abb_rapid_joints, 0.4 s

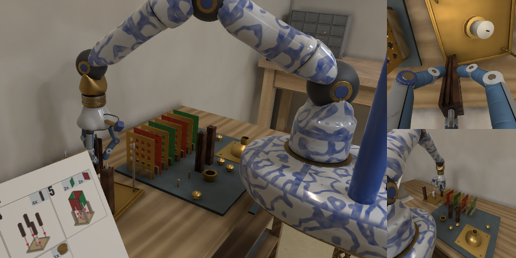R joints -32 54 -12 75 12 52 -38, 577 230 94, 0 -2 -100, 57 82 -1, 21, tips 0 -19 146, 16 9 146, -16 9 146. Torso joints 579. Base. Camera -58 820 542, 46 -80 -39, -85 -52 6
MoveAbsJ [-31.7,54.2,-12.4,75.4,11.7,51.9,-38.5], vmax, fine, tool0;
g_MoveTo 21.1;
Set_thumb [0.0,-19.1,145.8];
Set_index [15.8,8.5,145.5];
Set_middle [-16.2,9.1,146.1];
Set_torso [579.1];
Set_base [0.0,0.0,0.0];

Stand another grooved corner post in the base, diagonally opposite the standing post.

MoveAbsJ [-31.8,54.2,-12.4,75.4,11.7,52.2,-38.4], vmax, fine, tool0;
g_MoveTo 26.4;
Set_thumb [0.0,-22.5,146.1];
Set_index [18.6,10.2,145.6];
Set_middle [-18.2,10.8,146.3];
Set_base [0.0,0.1,0.0];
